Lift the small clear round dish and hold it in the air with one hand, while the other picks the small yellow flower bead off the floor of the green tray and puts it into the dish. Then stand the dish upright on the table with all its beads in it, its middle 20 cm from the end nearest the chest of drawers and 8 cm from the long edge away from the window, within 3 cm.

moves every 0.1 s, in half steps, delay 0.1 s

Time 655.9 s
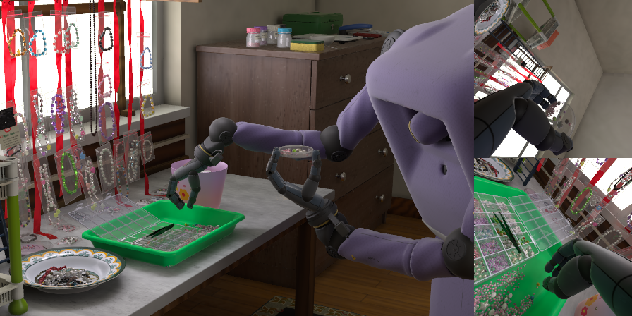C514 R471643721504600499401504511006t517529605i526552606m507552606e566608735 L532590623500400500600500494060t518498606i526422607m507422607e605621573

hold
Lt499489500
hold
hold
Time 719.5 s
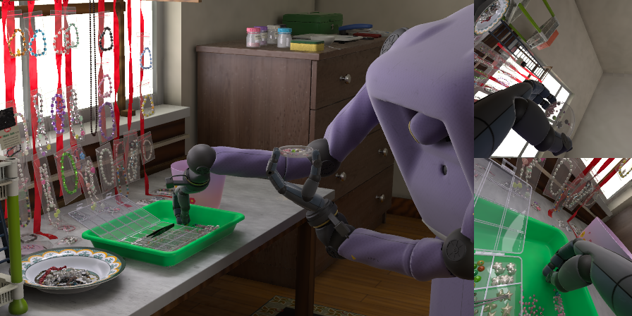C514 R471654721501600502465498594000t516539604i526543606m507543606e555612710 L532590623500400500600500494060t517497606i526422607m507422607e605621573

hold
hold
hold
hold
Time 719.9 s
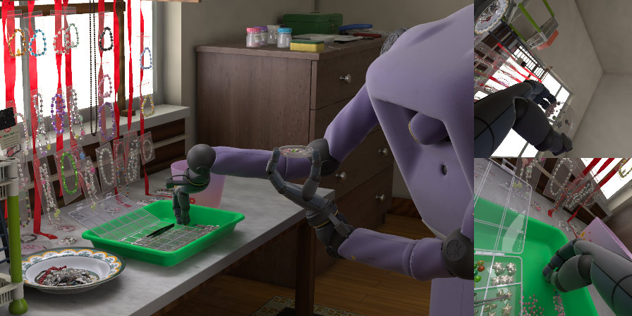C514 R471654721501600502465498594000t516539604i526543606m507543606e555612710 L532590623500400500600500494060t517497606i526422607m507422607e605621573

hold
R502498499
R502496499
R502494499
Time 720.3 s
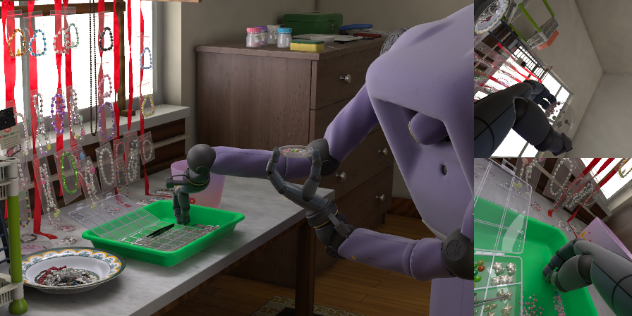C514 R471654721501600502465498594000t516539604i526543606m507543606e555612710 L532590623500400500600500494060t517497606i526422607m507422607e605621573

R501492502
hold
hold
hold
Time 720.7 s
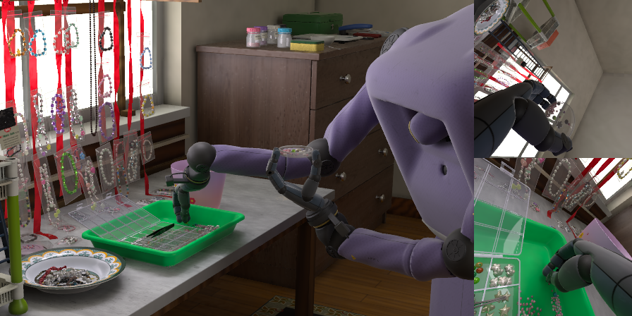C514 R471653721501600502465498594000t516539604i526543606m507543606e555612710 L532590623500400500600500494060t517497606i526422607m507422607e605621573

hold
hold
hold
hold
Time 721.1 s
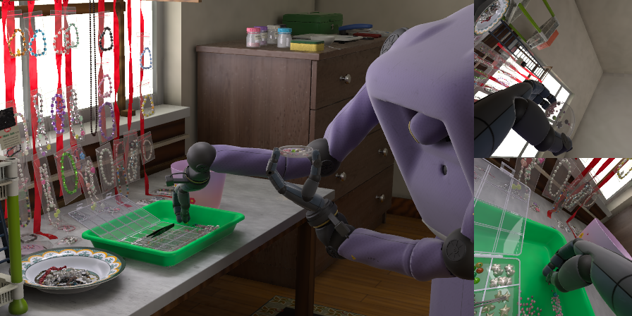C514 R470653721501600502465498594000t516539604i526543606m507543606e555612710 L532590623500400500600500494060t517497606i526422607m507422607e605621573

hold
hold
hold
hold
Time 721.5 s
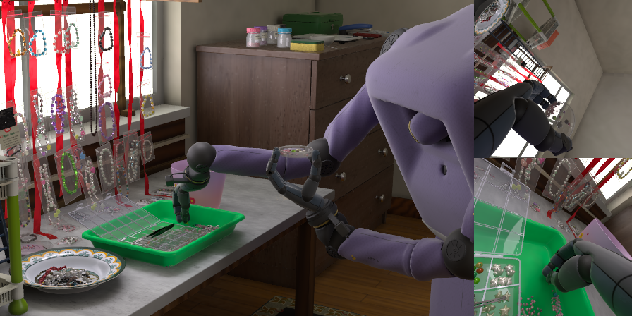C514 R470653721501600502465498594000t516539604i526543606m507543606e555612710 L532590623500400500600500494060t517497606i526422607m507422607e605621573

R502500499
hold
hold
hold
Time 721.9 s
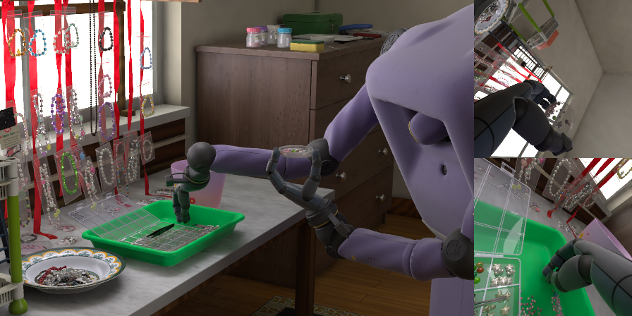C514 R470653721501600502465498594000t516539604i526543606m507543606e555612710 L532590623500400500600500494060t517497606i526422607m507422607e605621573

hold
hold
hold
hold
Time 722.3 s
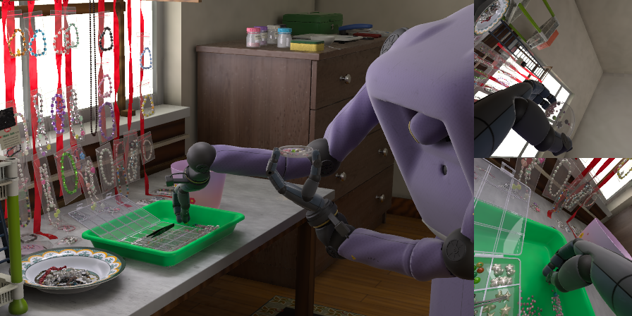C514 R470653721501600502465498594000t516539604i526543606m507543606e555612710 L532590623500400500600500494060t517497606i526422607m507422607e605621573

hold
hold
hold
hold
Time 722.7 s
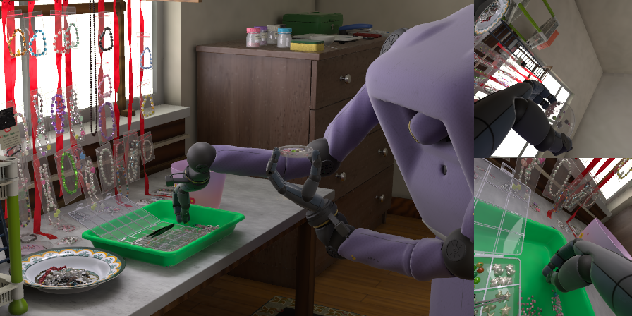C514 R470653721501600502465498594000t516539604i526543606m507543606e555612710 L532590623500400500600500494060t517497606i526422607m507422607e605621573

hold
hold
hold
hold
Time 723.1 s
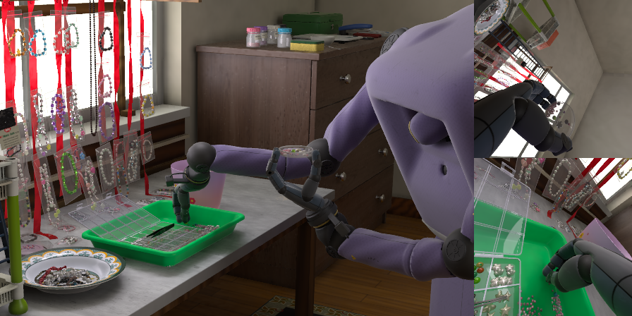C514 R470653721501600502465498594000t516539604i526543606m507543606e555612710 L532590623500400500600500494060t517497606i526422607m507422607e605621573

hold
hold
hold
hold
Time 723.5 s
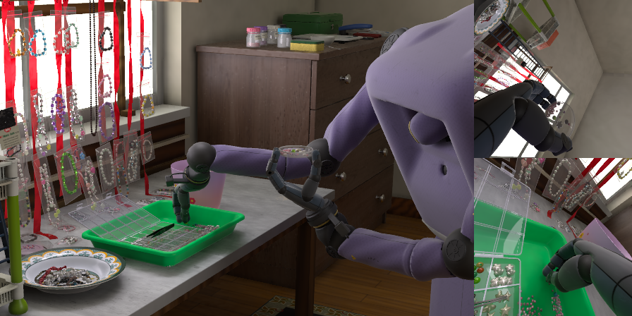C514 R470653721501600502465498594000t516539604i526543606m507543606e555612710 L532590623500400500600500494060t517497606i526422607m507422607e605621573

hold
hold
hold
hold
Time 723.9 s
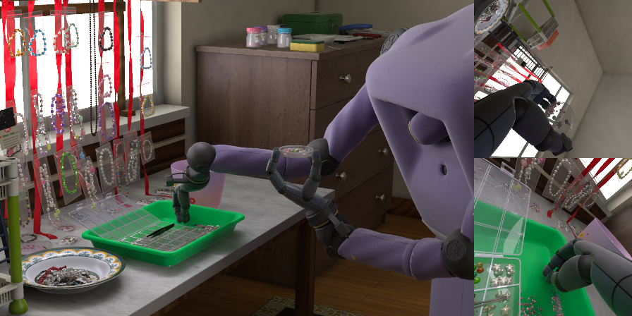C514 R470653721501600502465498594000t516539604i526543606m507543606e555612710 L532590623500400500600500494060t517497606i526422607m507422607e605621573

hold
hold
hold
hold
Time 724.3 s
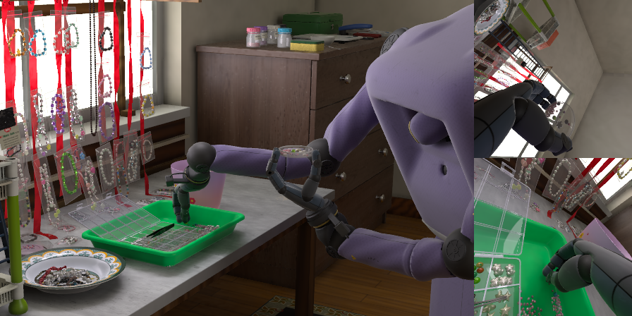C514 R470653721501600502465498594000t516539604i526543606m507543606e555612710 L532590623500400500600500494060t517497606i526422607m507422607e605621573

hold
hold
hold
hold
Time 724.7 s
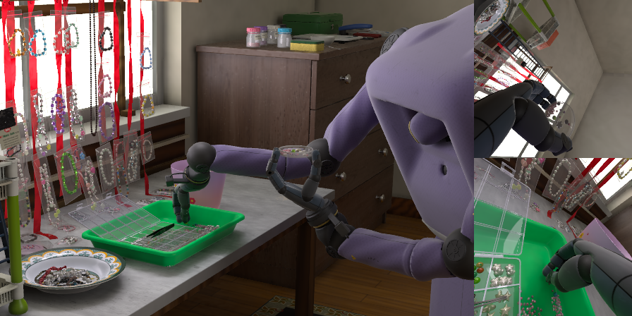C514 R470653721501600502465498594000t516539604i526543606m507543606e555612710 L532590623500400500600500494060t517497606i526422607m507422607e605621573

hold
hold
hold
hold
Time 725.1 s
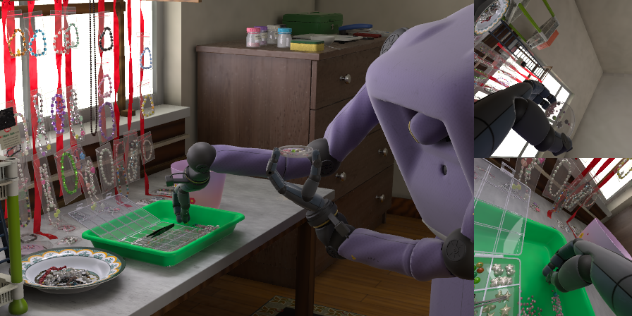C514 R470653721501600502465498594000t516539604i526543606m507543606e555612710 L532590623500400500600500494060t517497606i526422607m507422607e605621573

hold
hold
Lt499489500
hold
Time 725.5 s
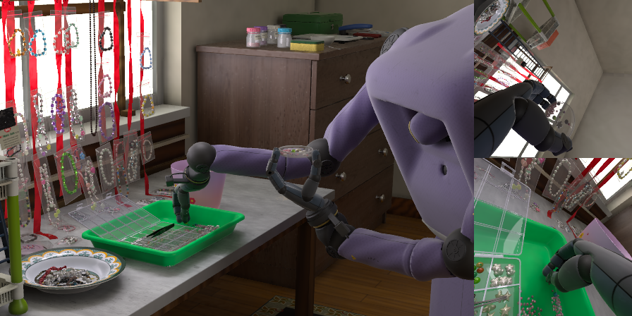C514 R470653721501600502465498594000t516539604i526543606m507543606e555612710 L532590623500400500600500494060t517497606i526422607m507422607e605621573

R502492499
R502484499
R502476499
R503468500
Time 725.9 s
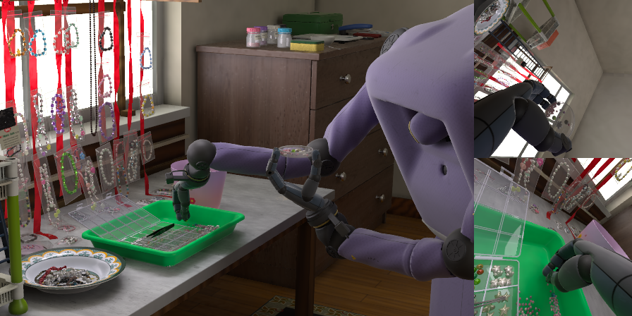C514 R470651721501600502465498594000t516539604i526543606m507543606e555611710 L532590623500400500600500494060t516497606i526422607m507422607e605621573

R500464500
R500466500
R502478499
hold
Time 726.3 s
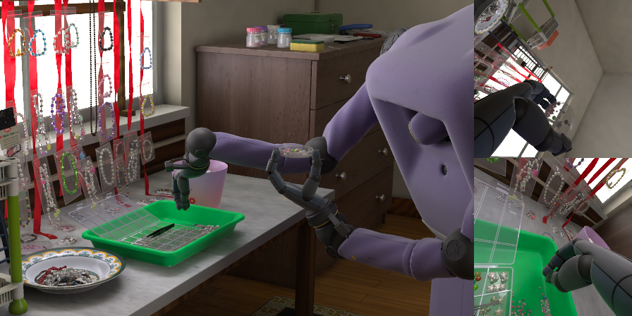C514 R470643721501600502465498594000t516539604i526543606m507543606e554611711 L532590623500400500600500494060t516497606i526422607m507422607e605621573

Lt501489500
hold
hold
hold
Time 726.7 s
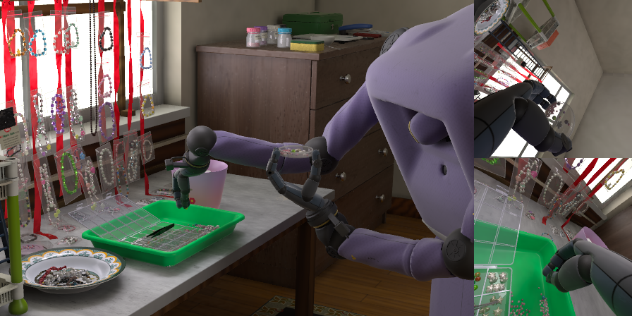C514 R470643721501600502465498594000t516539604i526543606m507543606e554611711 L532590623500400500600500494060t517497606i526422607m507422607e605621573

hold
hold
hold
hold
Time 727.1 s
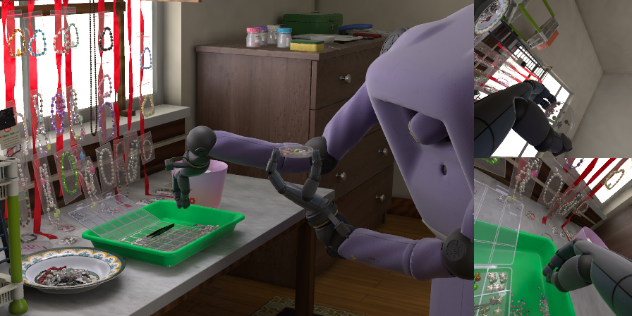C514 R470643721501600502465498594000t516539604i526543606m507543606e554611711 L532590623500400500600500494060t517497606i526422607m507422607e605621573

hold
hold
hold
hold
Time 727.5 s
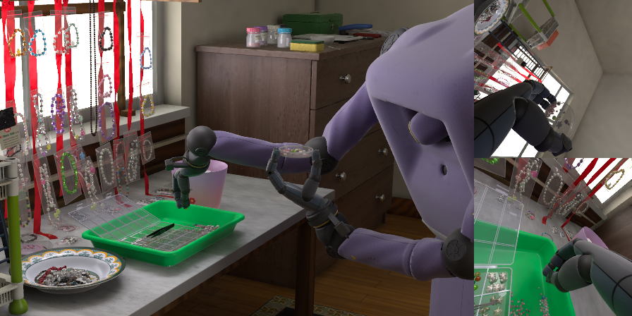C514 R471643721501600502465498594000t516539604i526543606m507543606e554611711 L532590623500400500600500494060t517497606i526422607m507422607e605621573

hold
hold
hold
hold
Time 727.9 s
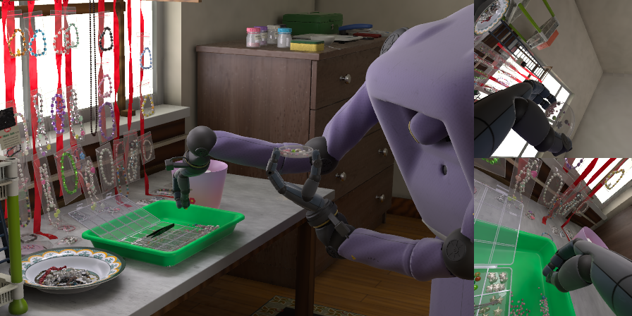C514 R470643721501600502465498594000t516539604i526543606m507543606e554611711 L532590623500400500600500494060t517497606i526422607m507422607e605621573

hold
hold
hold
hold
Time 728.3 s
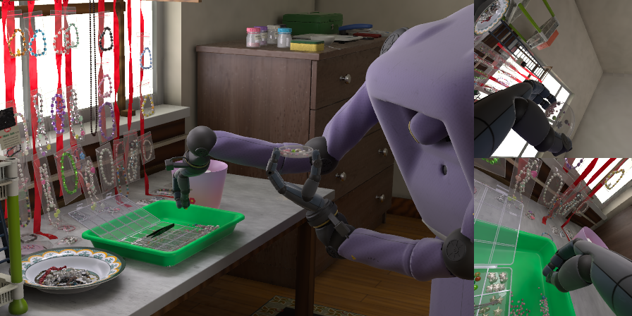C514 R470643721501600502465498594000t516539604i526543606m507543606e554611711 L532590623500400500600500494060t517497606i526422607m507422607e605621573

hold
hold
hold
hold
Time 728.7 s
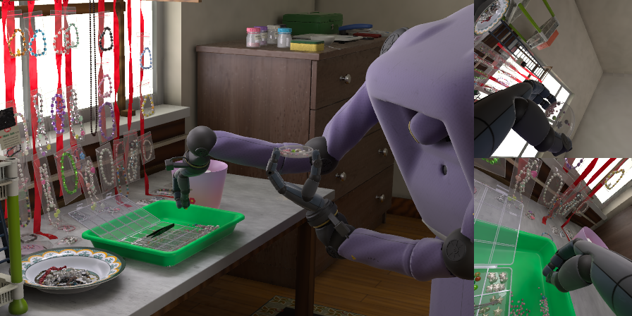C514 R470643721501600502465498594000t516539604i526543606m507543606e554611711 L532590623500400500600500494060t517497606i526422607m507422607e605621573

hold
hold
hold
hold
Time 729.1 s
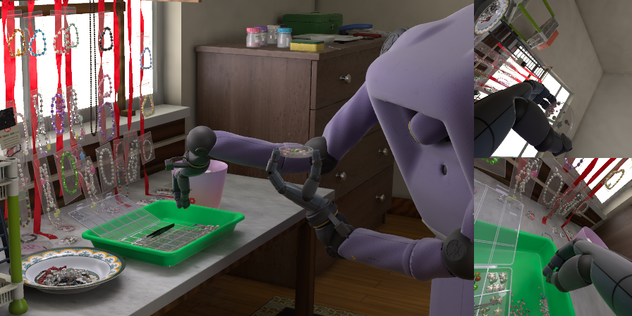C514 R470643721501600502465498594000t516539604i526543606m507543606e554611711 L532590623500400500600500494060t517497606i526422607m507422607e605621573

hold
hold
hold
hold
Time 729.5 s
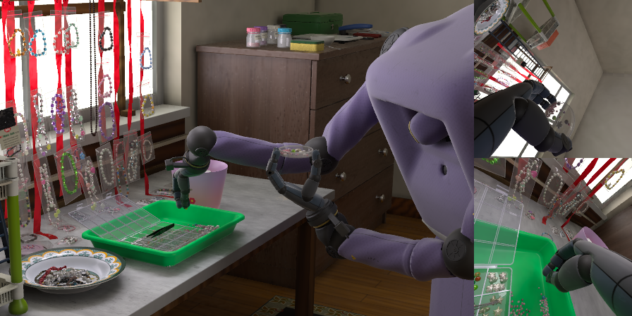C514 R470643721501600502465498594000t516539604i526543606m507543606e554611711 L532590623500400500600500494060t517497606i526422607m507422607e605621573

Lt502489501
hold
hold
hold
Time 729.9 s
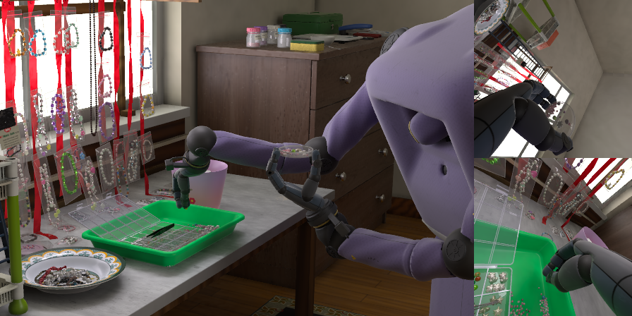C514 R470643721501600502465498594000t516539604i526543606m507543606e554611711 L532590623500400500600500494060t518497606i526422607m507422607e605621573

hold
Lt499489500
hold
hold
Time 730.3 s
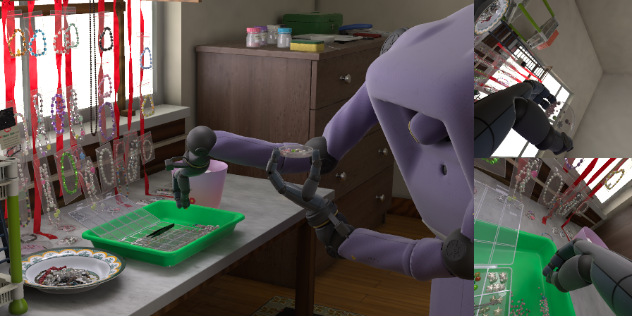C514 R470643721501600502465498594000t516539604i526543606m507543606e554611711 L532590623500400500600500494060t518497606i526422607m507422607e605621573

hold
hold
hold
hold
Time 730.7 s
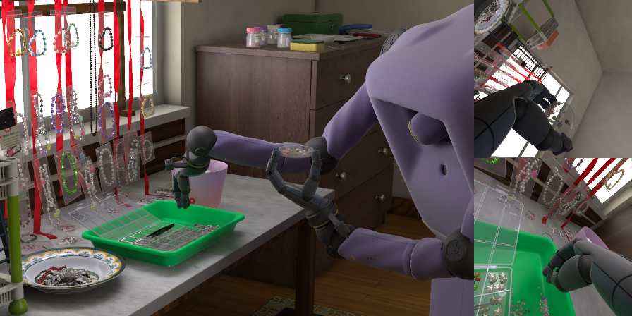C514 R470643721501600502465498594000t516539604i526543606m507543606e554611711 L532590623500400500600500494060t517497606i526422607m507422607e605621573

hold
hold
hold
hold
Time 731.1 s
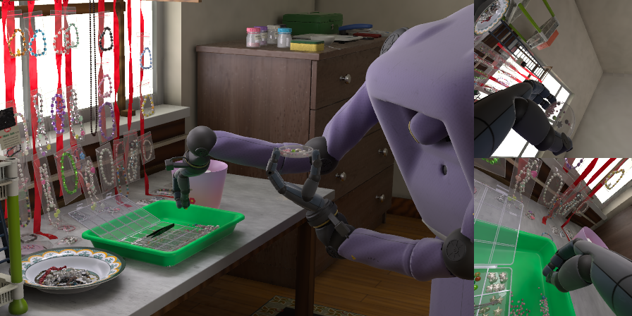C514 R470643721501600502465498594000t516539604i526543606m507543606e554611711 L532590623500400500600500494060t517497606i526422607m507422607e605621573

hold
hold
hold
hold
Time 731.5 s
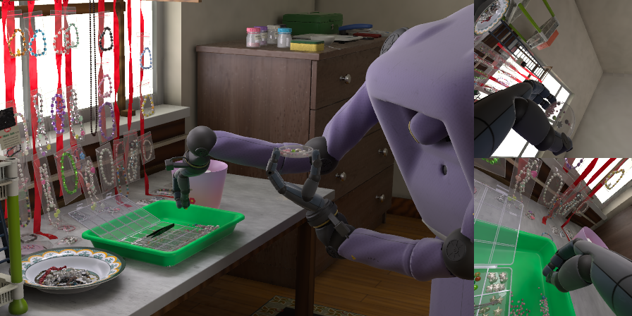C514 R470643721501600502465498594000t516539604i526543606m507543606e554611711 L532590623500400500600500494060t517497606i526422607m507422607e605621573

hold
hold
hold
hold
